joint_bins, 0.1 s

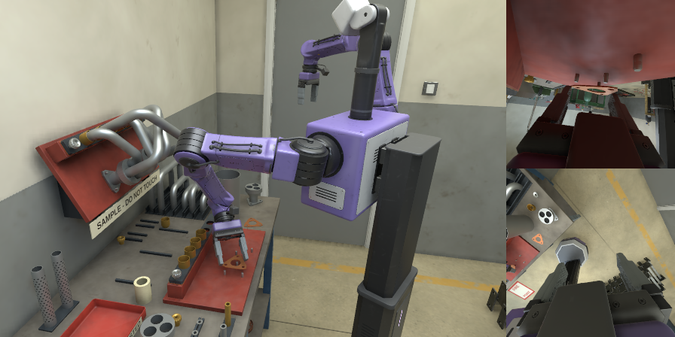R joints 169 2 -19 90 30 -94 8, 468 -379 1267, 0 0 -100, 0 -100 0, 94. L joints 99 35 36 104 -35 -102 56, 284 286 861, -67 38 -63, -49 -87 0, 72. Torso joints 821. Base. Camera -348 932 1523, 61 -71 -36, -75 -66 2

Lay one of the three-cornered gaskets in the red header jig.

128 128 128 128 128 128 128 255 128 129 127 128 127 128 127 168 128 128 128 128
